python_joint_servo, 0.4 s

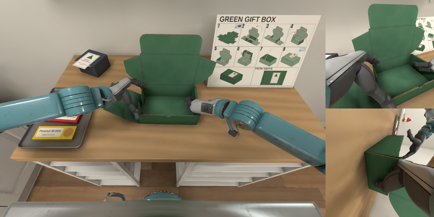R joints 31 48 -51 117 29 -32 -43, 502 -141 40, 81 -3 -59, 4 100 0, 3, tips 16 43 123, 22 61 124, 4 62 124. L joints 63 53 -80 124 25 -43 100, 467 77 101, 8 -63 -78, -99 1 -11, 96, tips 15 36 107, 21 -104 125, 4 -106 125. Torso joints 344. Base. Head 0 54. Camera 128 0 510, 58 0 -81, 0 -100 0
right.servo_j([0.542, 0.842, -0.897, 2.033, 0.501, -0.562, -0.750])
right.gripper.move(0.003)
right.move_thumb(0.016, 0.043, 0.123)
right.move_index(0.022, 0.061, 0.124)
right.move_middle(0.004, 0.062, 0.124)
left.servo_j([1.101, 0.922, -1.396, 2.164, 0.428, -0.757, 1.737])
left.gripper.move(0.096)
left.move_thumb(0.015, 0.036, 0.107)
left.move_index(0.021, -0.104, 0.125)
left.move_middle(0.004, -0.106, 0.125)
torso.move(0.344)
base.move(0.000, 0.000, 0.000)
head.move(0.000, 0.950)

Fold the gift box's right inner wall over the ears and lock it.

right.servo_j([0.527, 0.840, -0.896, 2.024, 0.479, -0.540, -0.758])
right.gripper.move(0.000)
right.move_thumb(0.020, 0.074, 0.105)
right.move_index(0.021, 0.043, 0.116)
right.move_middle(0.004, 0.051, 0.119)
left.servo_j([1.511, 0.990, -1.689, 2.024, 1.144, -0.490, 0.966])
left.move_index(0.021, -0.086, 0.126)
left.move_middle(0.004, -0.087, 0.126)
